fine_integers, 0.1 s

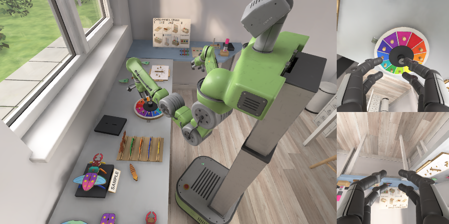R 527 -463 147, 51 -40 -76, 62 79 0, 25, tips 18 -21 146, 18 20 146, -18 20 146, -18 -20 147. L 562 75 137, -8 -19 -98, 92 -39 0, 45, tips 19 30 147, 18 -30 146, -18 -31 146, -18 30 147. Base. Camera -72 652 840, 44 -56 -70, -78 -63 2
52663,-46256,14749,8067,23256,-2896,2508,1825,-2068,14646,1842,2040,14625,-1842,1988,14643,-1842,-2019,14681,56189,7492,13698,25190,16614,-2519,4450,1865,3010,14665,1842,-3040,14648,-1842,-3074,14635,-1842,3042,14659,0,0,0

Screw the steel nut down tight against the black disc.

52677,-46272,14722,8062,23261,-2922,2547,1856,-2106,14633,1842,2121,14652,-1842,2021,14652,-1842,-2001,14654,56073,9223,13834,22152,19452,-2944,4431,1865,3019,14663,1842,-3061,14647,-1842,-3087,14630,-1842,3079,14653,-1,-1,0
